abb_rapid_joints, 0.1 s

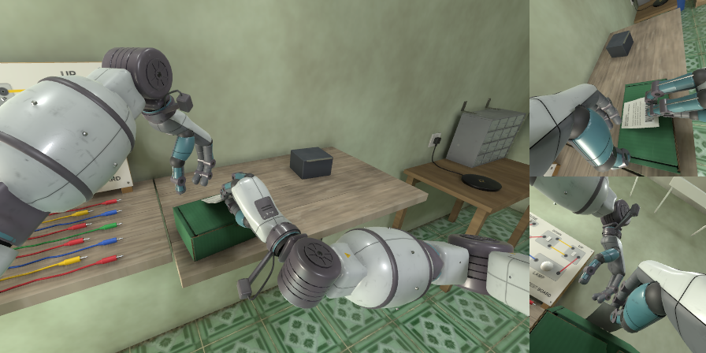R joints 94 32 -71 126 -33 -78 76, 779 35 936, 90 8 -43, 43 4 90, 0, tips 22 50 153, 31 65 154, 6 67 154. L joints 119 33 -57 86 81 -91 -3, 844 105 962, -11 15 -98, -62 76 18, 50, tips 21 -23 153, 30 -93 155, 6 -93 154. Torso joints 242. Base. Camera 298 191 1250, 79 -40 -46, -44 -90 2
T_ROB_R: MoveAbsJ [94.2,31.7,-71.2,125.5,-32.8,-77.9,76.3], vmax, fine, tool0;
T_ROB_R: g_MoveTo 0.0;
T_ROB_R: Set_thumb [22.0,50.3,152.7];
T_ROB_R: Set_index [30.6,65.5,154.2];
T_ROB_R: Set_middle [6.1,66.5,154.2];
T_ROB_L: MoveAbsJ [119.4,32.9,-57.1,85.8,80.6,-90.8,-2.6], vmax, fine, tool0;
T_ROB_L: g_MoveTo 49.9;
T_ROB_L: Set_thumb [21.3,-22.8,153.4];
T_ROB_L: Set_index [30.1,-93.1,154.7];
T_ROB_L: Set_middle [5.8,-93.0,154.3];
Set_torso [242.1];
Set_base [0.0,0.0,0.0];

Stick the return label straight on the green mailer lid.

T_ROB_R: MoveAbsJ [93.1,32.0,-72.0,125.5,-34.4,-77.8,77.1], vmax, fine, tool0;
T_ROB_R: Set_thumb [23.0,64.2,147.8];
T_ROB_R: Set_index [29.6,54.2,149.6];
T_ROB_R: Set_middle [6.7,60.8,151.2];
T_ROB_L: MoveAbsJ [118.5,31.3,-58.3,87.9,78.4,-89.7,2.2], vmax, fine, tool0;
T_ROB_L: g_MoveTo 49.7;
T_ROB_L: Set_thumb [21.3,-22.3,153.4];
T_ROB_L: Set_index [30.1,-93.0,154.7];
T_ROB_L: Set_middle [5.8,-92.8,154.3];
Set_base [0.1,0.0,0.0];
